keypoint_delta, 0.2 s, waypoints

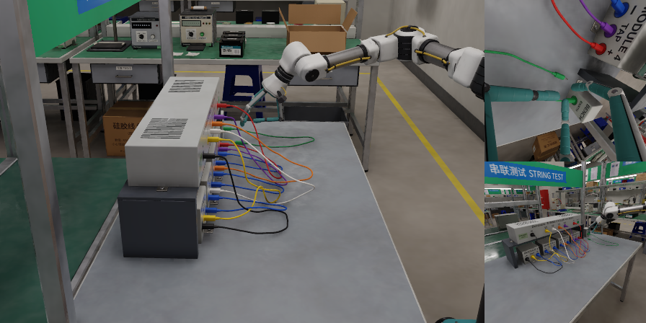R 15 604 1724, -56 82 13, -80 -57 17, 25, tips 0 -16 168, 18 9 199, -17 10 200. Base. Camera 1460, 0 40 92, 100 0 0

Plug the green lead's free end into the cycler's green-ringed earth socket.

R508498479497498505505504506t500500500i500500500m500500500 B500500500
